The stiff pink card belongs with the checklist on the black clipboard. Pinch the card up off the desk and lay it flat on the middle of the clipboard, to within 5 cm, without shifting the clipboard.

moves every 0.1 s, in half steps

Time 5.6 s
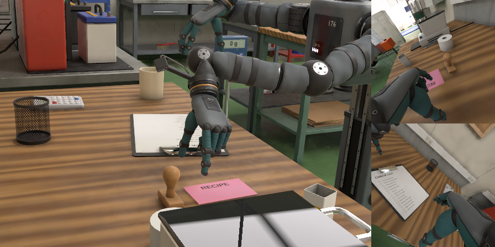C519 R516563593500600500407500462096t515488623i521606624m504606625r487607622l472604602e538540665 L508600475478597487456502590061t515505624i515402625m506456574r490460566l478461560e575562510

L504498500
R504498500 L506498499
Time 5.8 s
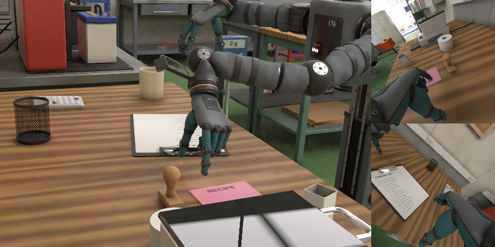C519 R516563593500600500407500462096t515488623i521606624m504606625r487607622l472604602e538540665 L508600475478597487456502590061t515505624i515402625m506456574r490460566l478461560e575562510

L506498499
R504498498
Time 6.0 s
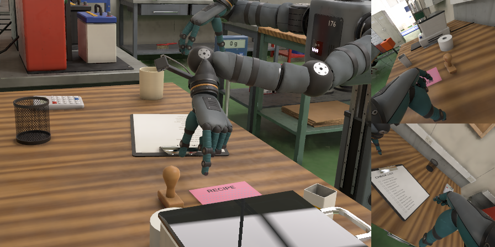C519 R516563593500600500407500462096t515488623i521606624m504606625r487607622l472604602e538540665 L508600474478597487456502590061t515505624i515402625m506456574r490460566l478461560e575562509

hold
hold
L525502478
